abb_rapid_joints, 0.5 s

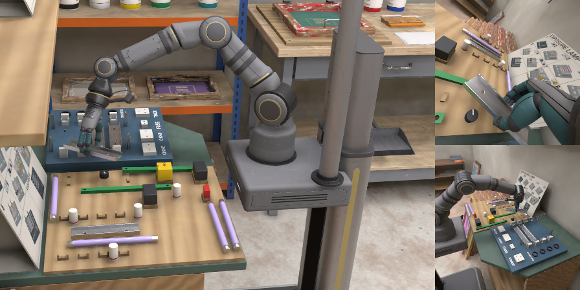R joints 33 40 36 81 14 48 -73, 574 27 101, 0 0 -100, 54 84 0, 31, tips 13 16 104, 17 60 106, 3 60 106. Torso joints 524. Base. Camera 564 1674 969, -18 -87 -46, -98 18 5
MoveAbsJ [32.9,40.5,35.6,81.1,14.5,48.1,-72.9], vmax, fine, tool0;
g_MoveTo 31.2;
Set_thumb [12.5,16.3,104.5];
Set_index [17.4,59.8,105.6];
Set_middle [3.4,60.3,105.5];
Set_torso [523.8];
Set_base [0.0,0.0,0.0];

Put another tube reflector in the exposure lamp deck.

MoveAbsJ [33.5,34.5,21.3,85.3,16.3,32.6,-47.8], vmax, fine, tool0;
g_MoveTo 16.3;
Set_thumb [13.5,30.9,101.6];
Set_index [17.0,50.0,103.5];
Set_middle [3.7,54.9,104.2];
Set_base [-0.1,0.0,0.0];
